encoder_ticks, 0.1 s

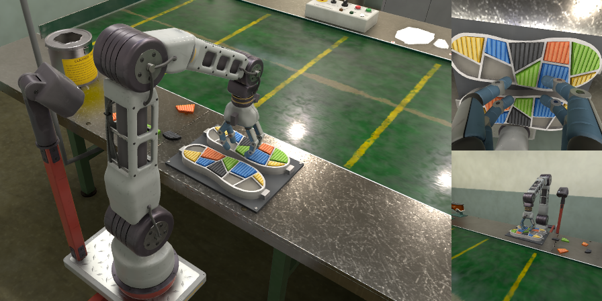R joints 4 -1 121 0 60 78, 698 -29 65, 0 0 -100, 13 -99 0, 48, tips 18 -32 147, 18 32 147, -18 31 146, -18 -31 146. Torso joints 204. Camera -170 -614 879, 63 46 -62, 60 -80 2
2098,2041,3427,2047,2725,2938,48,18,-32,147,18,32,147,-18,31,146,-18,-31,146,204

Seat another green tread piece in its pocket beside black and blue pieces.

2102,2053,3413,2043,2746,2936,39,19,-26,147,18,27,147,-18,26,147,-18,-26,147,205
